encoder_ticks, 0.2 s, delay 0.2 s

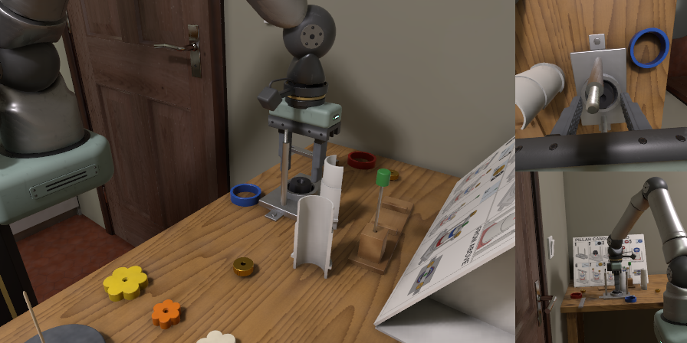R joints 80 35 20 103 -16 45 -52, 255 -469 60, 0 0 -100, 0 100 0, 52. Torso joints 512. Camera -245 -762 349, 70 55 -46, 61 -79 0
2964,2445,2274,3223,1865,2555,1452,52,512

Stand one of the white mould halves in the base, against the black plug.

3016,2381,2320,3145,1893,2699,1292,36,512
